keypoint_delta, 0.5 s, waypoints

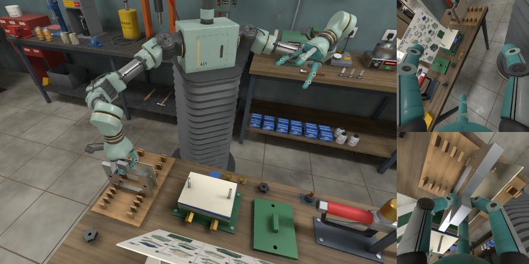R -270 598 483, 0 100 0, 30 0 95, 10, tips 0 -18 146, 6 7 142, -7 7 142. L 378 344 762, -70 61 -38, -48 0 88, 142, tips 0 82 147, 71 -41 147, -71 -41 147. Base. Camera 747, 0 66 75, 100 0 0

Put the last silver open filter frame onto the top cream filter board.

R501486500504499510498499491t500525485i498481493m503481493 L500500500499500499499500499 B500500500
